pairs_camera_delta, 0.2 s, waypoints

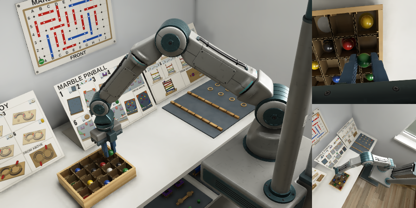R -177 183 1328, 6 83 56, 74 -41 53, 23. Base. Camera 1741, -6 -82 -57

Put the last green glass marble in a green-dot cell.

position x=-43 y=+22 z=-27 rotation rx=+0.0 ry=-0.2 rz=+0.2 grip=-23
